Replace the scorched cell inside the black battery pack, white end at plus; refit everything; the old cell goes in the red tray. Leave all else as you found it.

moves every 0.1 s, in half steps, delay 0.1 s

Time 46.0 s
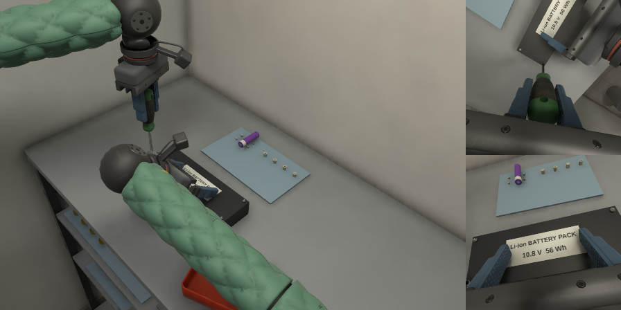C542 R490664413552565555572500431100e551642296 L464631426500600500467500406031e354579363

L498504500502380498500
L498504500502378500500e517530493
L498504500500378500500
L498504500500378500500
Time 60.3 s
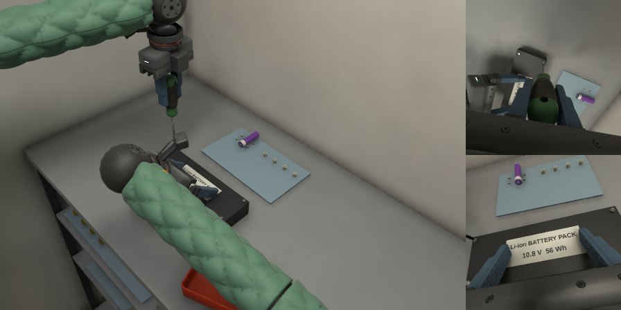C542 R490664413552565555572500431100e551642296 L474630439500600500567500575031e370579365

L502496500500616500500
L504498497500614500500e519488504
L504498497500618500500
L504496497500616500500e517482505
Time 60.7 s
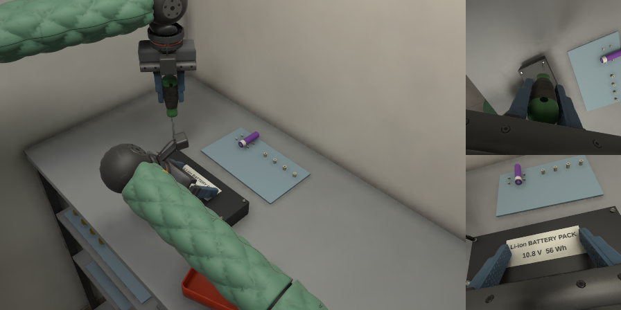C542 R490664413552565555572500431100e551642296 L474630439500600500600500504031e370575366

L503498495500614500500
L502498498500614500500
L501498496500614500500e519490504
L501496496500616500500
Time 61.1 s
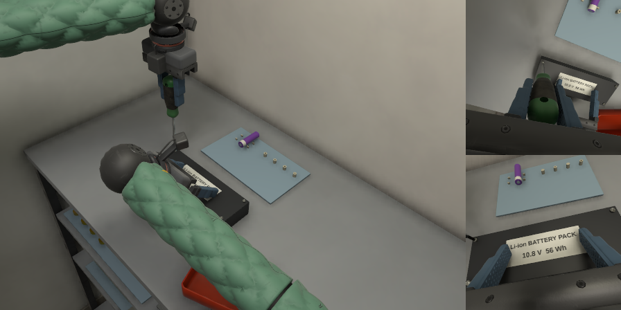C542 R490664413552565555572500431100e551642296 L475630439500600500571500430031e370571367

L501496494500616500500
L501498494500614500500e517492503
L499498494500614500500
L499496494502616500500
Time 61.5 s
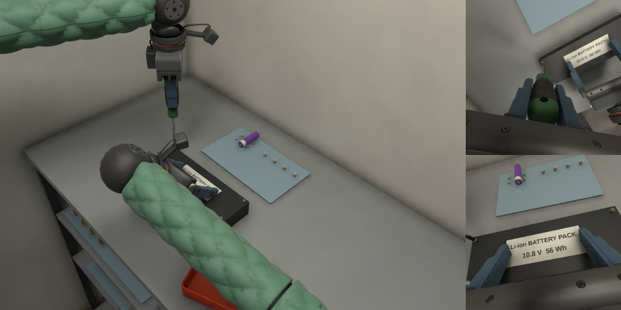C542 R490664413552565555572500431100e551642296 L475631438500600500498500400031e369568368

L499498494500616500500e515496501
L497498494500616500500
L497498496500612500500e513492502
L497504496500604500500
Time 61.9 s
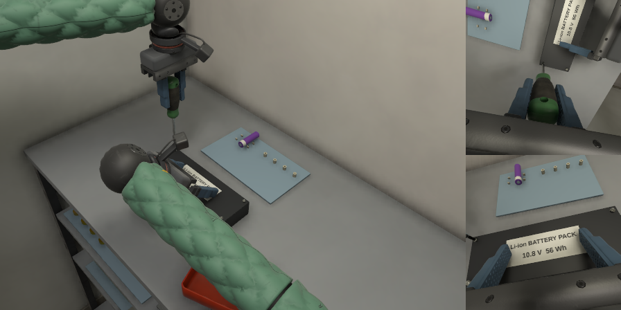C542 R490664413552565555572500431100e551642296 L475630438500600500425500434031e369566368

L497506496500578500500
L500506498500502500500
L500504498500428500500e518514499
L502504500500388500500
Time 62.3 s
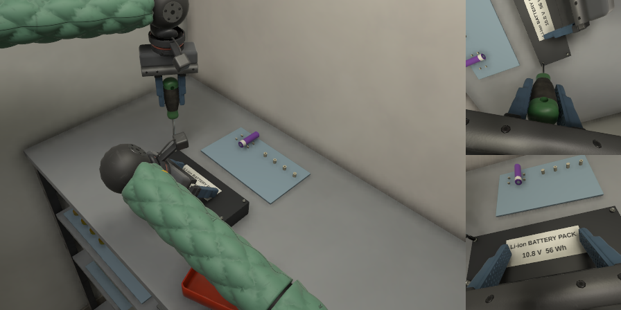C542 R490664413552565555572500431100e551642296 L475631437500600500403500475031e368565368

L502504500500382500500
L500504502500380500500e522520498
L500504502500378500500
L498504502500382500500
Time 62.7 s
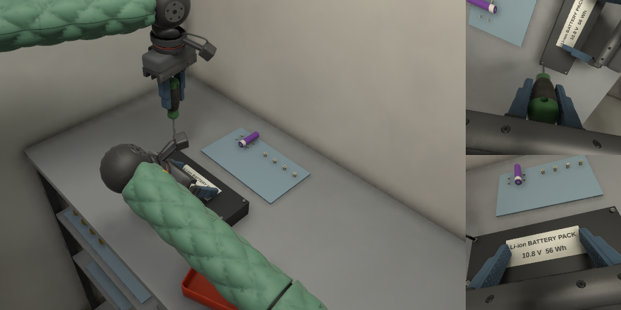C542 R490664413552565555572500431100e551642296 L475631438500600500451500413031e369567368

L498504500502382500500e516520497
L496504501500382500500
L498504500500380500500
L496504501500380500500e518520497
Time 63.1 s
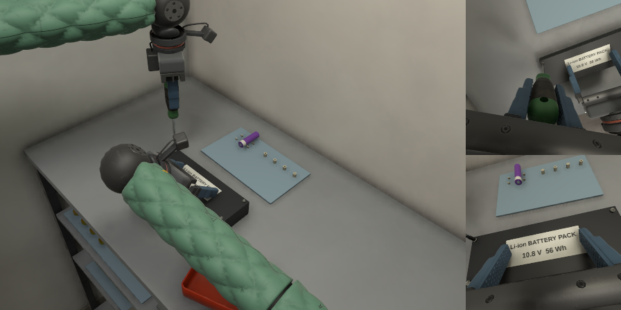C542 R490664413552565555572500431100e551642296 L475631439500600500531500405031e370570368

L496504501500378500500
L496504499500378500500
L495504497500382500500e518524497
L493504497500378500500
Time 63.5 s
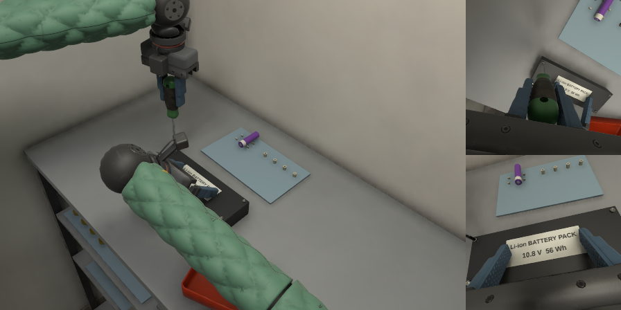C542 R490664413552565555572500431100e551642296 L475631439500600500591500459031e370573367

L493504497500378500500
L495504497500382500500e517524495
L495504497500380500500
L495504495500380500500e515522495
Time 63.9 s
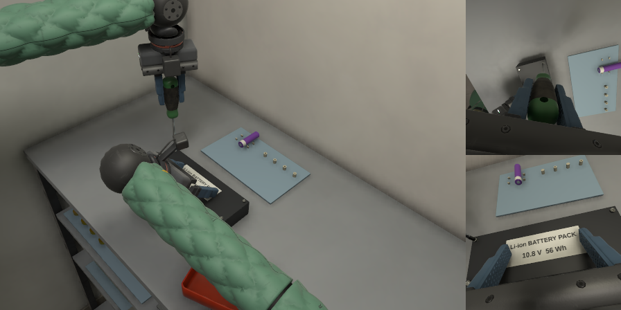C542 R490664413552565555572500431100e551642296 L474631439500600500592500540031e370577366

L497504494500378500500
L497504494500380498500
L499504492500380500500e519530492
L499504494500388498500e517526493
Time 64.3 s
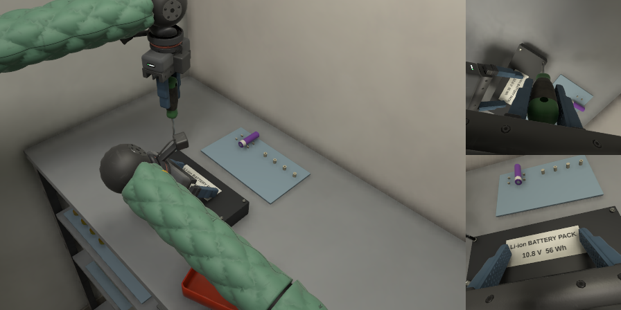C542 R490664413552565555572500431100e551642296 L474631439499600500532500595031e371581365

L499504496500426498500
L499504496500466498500
L499504496500492500500
hold
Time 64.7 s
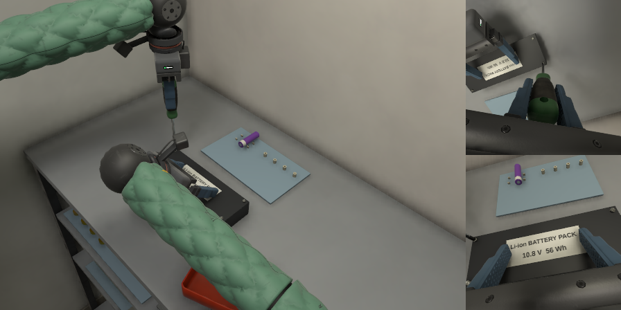C542 R490664413552565555572500431100e551642296 L474631438500600500480500598031e371584364

hold
L498496498
L498488498500506500500e511488504
L498486498500544500500e508474509
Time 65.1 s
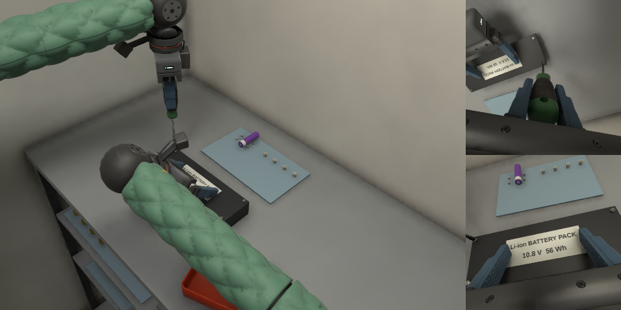C542 R490664413552565555572500431100e551642296 L474631438500600500480500598031e371584364

L498490500500586500500e508468511
L500496500500608500500e512476508
L500496502500614500500
L502496500498614500500e517482505
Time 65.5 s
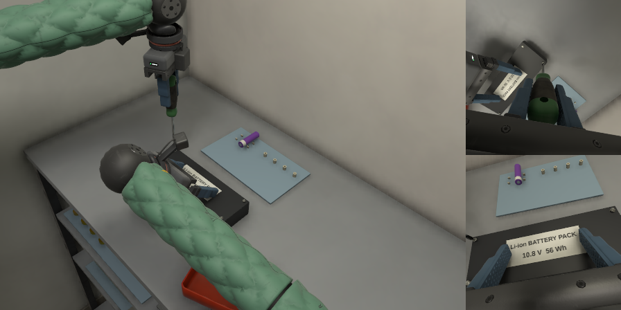C542 R490664413552565555572500431100e551642296 L474630438500600500539500592031e370579365

L502496502500614500500
L504498499500616500500e517482505
L502498498500616500500
L502496500500614500500
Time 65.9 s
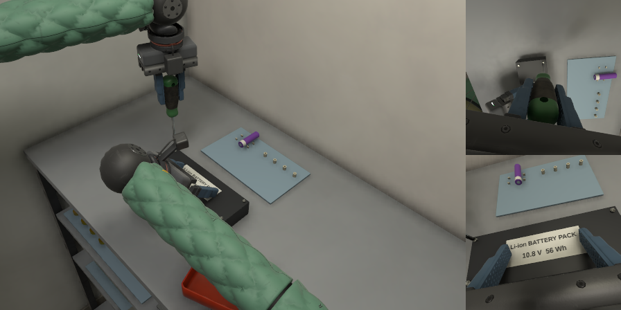C542 R490664413552565555572500431100e551642296 L474630439500600500594500535031e370575366

L504498497500614500500e520484506
L504498497500616500500
L502496498500616500500
L503496495500614500500
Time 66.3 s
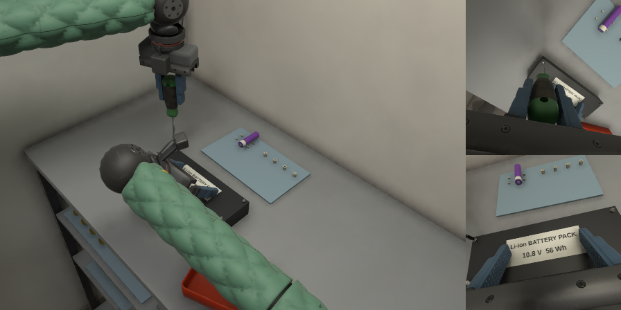C542 R490664413552565555572500431100e551642296 L475630439500600500590500456031e369571367

L503498495500614500500e519486504
L501498496500616500500
L499496496500616502500
L501498494500614500500
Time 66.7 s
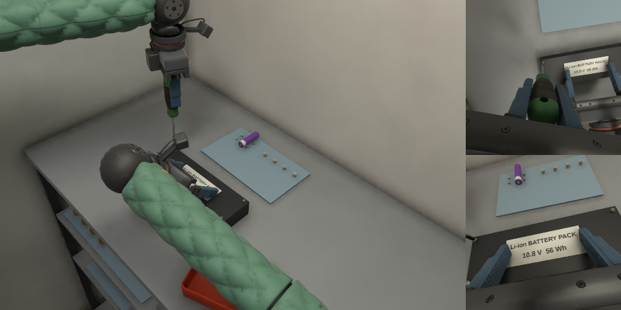C542 R490664413552565555572500431100e551642296 L475630439500600500529500404031e369568368

L501496494500614500500e517492503
L499498494500616500500
L497496494500616500500
L497500493500614500500e513496502
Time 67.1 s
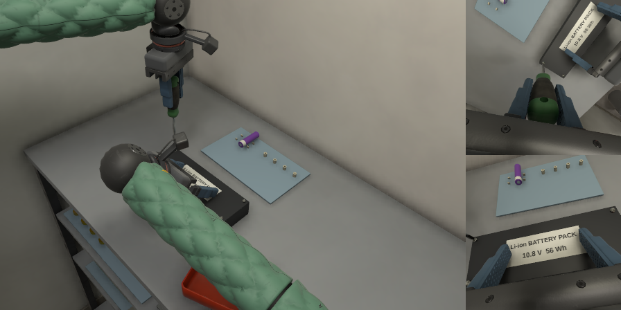C542 R490664413552565555572500431100e551642296 L475630438500600500441500419031e369566368

L497498494500610500500e513492502
L495502497500604500500
L496506499500584500500
L500506498500512500500
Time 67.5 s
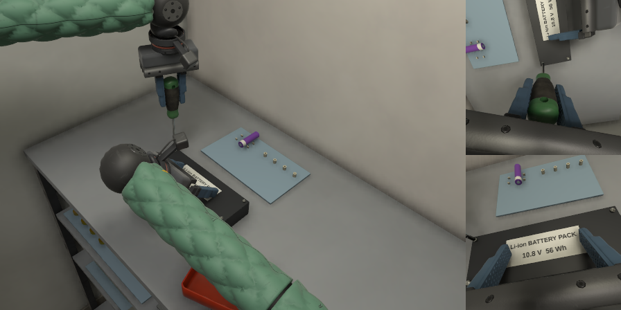C542 R490664413552565555572500431100e551642296 L475631437500600500404500471031e368564369

L502504498500434500500e522516500
L502504500500392500500
L502504502500384500500e522518498
L502504502500378500500
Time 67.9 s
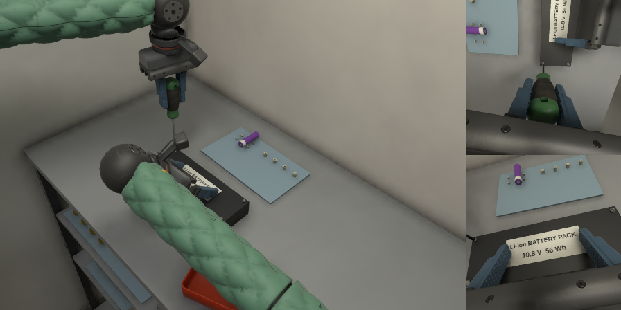C542 R490664413552565555572500431100e551642296 L475631438500600500424500435031e369565368

L500504500500378500500e520518498
L498504500502378500500
L498504500500382500500
L498504500500382500500e520520498
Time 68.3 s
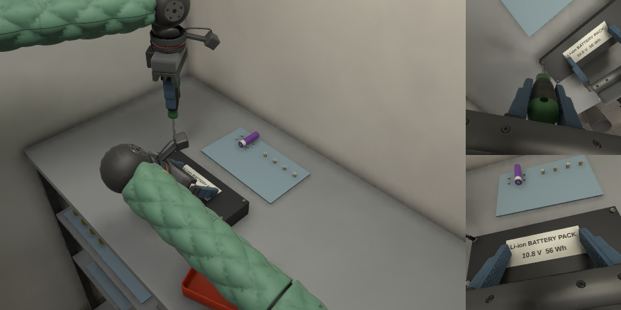C542 R490664413552565555572500431100e551642296 L475631438500600500499500400031e369567368

L498504500500380500500
L496504501500380500500
L496504501500378500500e518518497
L496504499500380500500
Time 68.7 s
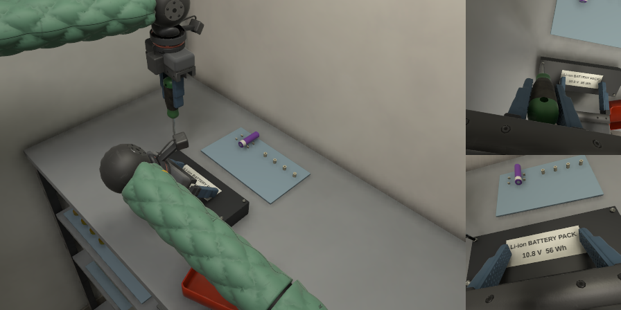C542 R490664413552565555572500431100e551642296 L475631439500600500573500432031e370570367

L496504499500380500500
L495504497500382500500
L495504497500378500500e515524495
L495504497500380500500
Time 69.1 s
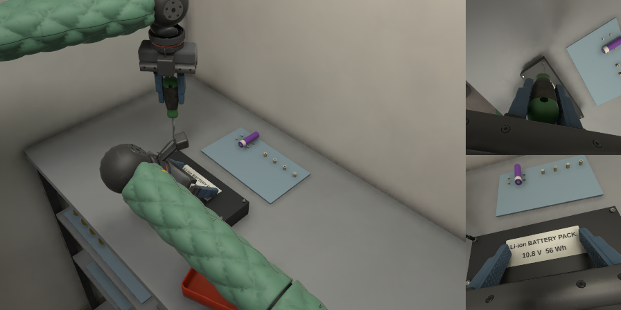C542 R490664413552565555572500431100e551642296 L474631439500600500600500508031e370573367

L495504495500380500500e515522495
L495504495500382500500
L497504494500380500500
L497504494500380500500e517526495
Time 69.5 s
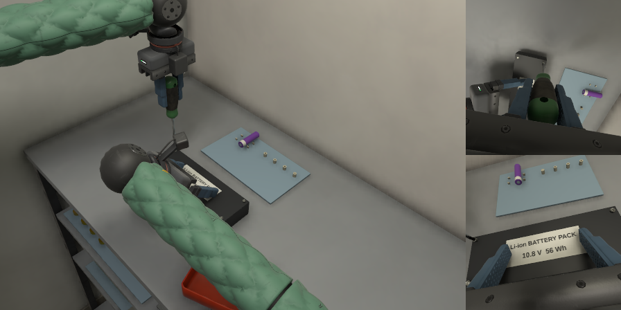C542 R490664413552565555572500431100e551642296 L474631439500600500561500579031e370577366

L499504494500380500500
L499504494500384498500
L499504494500422500500e517520495
L499504496500464498500
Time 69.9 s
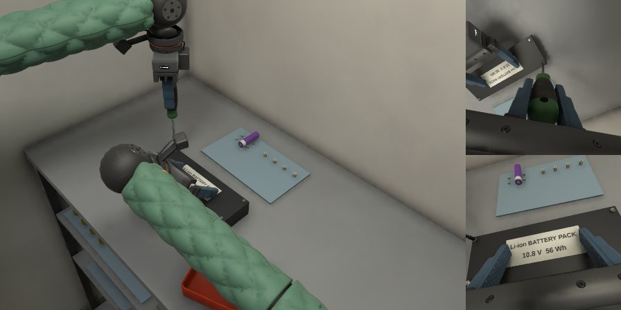C542 R490664413552565555572500431100e551642296 L474631438500600500486500599031e371582365

hold
hold
L499496496500498500500
L499488496500506500500e511488504
L500486498500544500500e510472508
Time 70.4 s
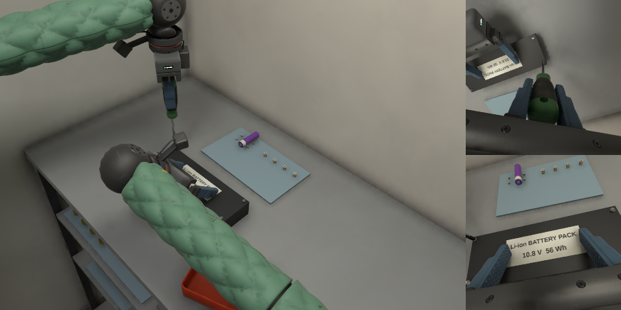C542 R490664413552565555572500431100e551642296 L474631438500600500479500598031e370582364

L500490500500586500500e512468510
L498496500500610500500e516478509
L500496502500612500500
L500496502500614500500e520484506
